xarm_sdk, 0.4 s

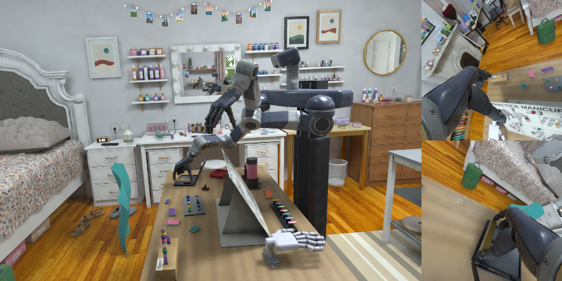R 513 -372 44, 0 0 -100, 77 -63 0, 59, tips 15 -4 125, 15 96 126, 7 45 63, -10 43 56, -22 42 51. L 568 166 418, 0 0 -100, -100 0 0, 96, tips 15 12 123, 21 -106 124, 4 -106 125, -13 -107 122, -28 -104 102. Base. Camera 1115 1052 595, -48 -85 -21, -87 50 -5
right.set_servo_cartesian([512.8, -371.6, 44.2, -179.9, 0.1, 50.7])
right.set_gripper_position(527)
right.move_thumb(15.4, -3.9, 124.5)
right.move_index(14.9, 96.1, 125.6)
right.move_middle(6.7, 45.1, 63.0)
right.move_ring(-10.0, 42.7, 56.0)
right.move_little(-22.3, 42.1, 50.5)
left.set_servo_cartesian([568.4, 166.4, 417.5, 179.9, 0.2, -90.0])
left.set_gripper_position(850)
left.move_thumb(15.1, 12.0, 123.1)
left.move_index(21.1, -105.7, 124.2)
left.move_middle(4.0, -106.2, 125.3)
left.move_ring(-12.5, -106.9, 121.5)
left.move_little(-28.1, -104.4, 102.2)
base.move(0.0, 0.0, 0.0)

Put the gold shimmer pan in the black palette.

right.set_servo_cartesian([510.7, -379.1, 31.0, -179.9, 0.0, 51.5])
right.set_gripper_position(395)
right.move_thumb(15.5, 5.1, 125.7)
right.move_index(15.1, 87.2, 126.8)
right.move_middle(6.8, 45.2, 63.0)
right.move_ring(-10.0, 42.8, 55.9)
right.move_little(-22.0, 42.1, 50.4)
left.set_servo_cartesian([569.0, 167.2, 416.9, 179.9, 0.2, -90.0])
base.move(-0.1, 0.1, 0.0)
